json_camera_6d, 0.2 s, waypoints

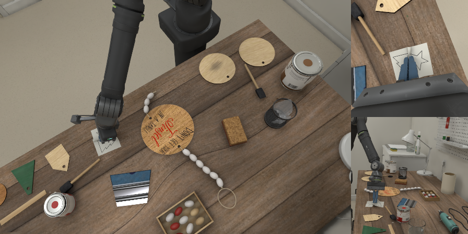R -275 77 832, -36 50 79, -39 -85 36, 2. Camera 811, -5 -37 -93
{"arm": {"position": [-0.275, 0.077, 0.832], "rotation": [-0.846, 0.181, -0.501, -0.393, -0.847, 0.358], "gripper": 0.002}}

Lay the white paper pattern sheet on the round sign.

{"arm": {"position": [-0.268, 0.062, 0.801], "rotation": [-0.847, 0.182, -0.499, -0.393, -0.847, 0.358], "gripper": 0.000}}
